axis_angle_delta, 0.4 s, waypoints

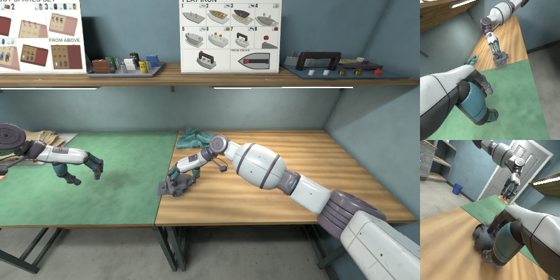R 684 124 811, -5 30 -95, -17 94 30, 49, tips 21 23 153, 30 92 155, 6 93 155. L 630 487 908, 2 -2 -100, -49 87 -3, 44, tips 21 -26 153, 30 -91 155, 6 -90 155. Base. Head 0 37. Camera 224 0 1402, 80 0 -60, 0 -100 0

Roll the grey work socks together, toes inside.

right position: -0.1 0.5 -0.4; rotation: 0.98 0.13 -0.13 0.4; gripper: 3.1; thumb: 0.0 1.0 0.0; index: 0.0 -1.0 0.0; middle: 0.0 -0.8 0.0
left position: 0.0 0.0 0.0; gripper: 4.5; thumb: 0.0 0.0 0.0; index: 0.0 0.0 0.0; middle: 0.0 0.0 0.0
base: 0.0 0.0 0.0
